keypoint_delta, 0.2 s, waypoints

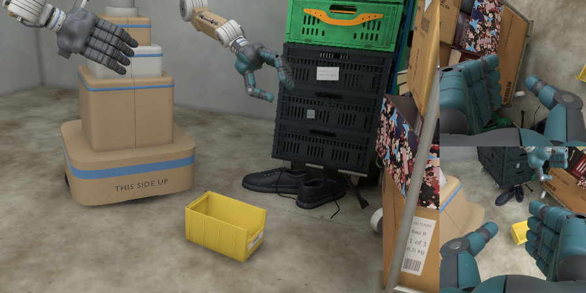R -285 214 1213, 75 51 43, 57 -16 -80, 54, tips 0 -42 181, 43 38 183, 14 38 183, -14 38 183, -43 38 183. L 193 297 1268, 58 51 -63, -67 74 -2, 45, tips 0 37 181, 43 -34 183, 14 -34 183, -14 -34 183, -43 -34 183. Camera 828, 2 37 93, 100 -5 0

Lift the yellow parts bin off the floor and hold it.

R500500500t500500500i500500501m500500501r500500501l500500501 L495490488496515517504540535t500500500i500500501m500500501r500500501l500500501
